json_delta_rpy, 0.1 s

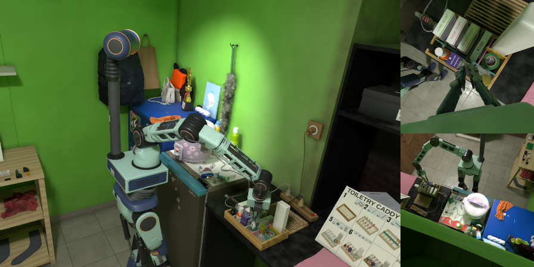R 360 -470 49, 27 25 -93, 70 -71 1, 11. Base. Camera -550 -1229 920, 55 75 -38, 82 -56 8

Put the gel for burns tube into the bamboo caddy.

{"arm": {"grip": 0.00}}
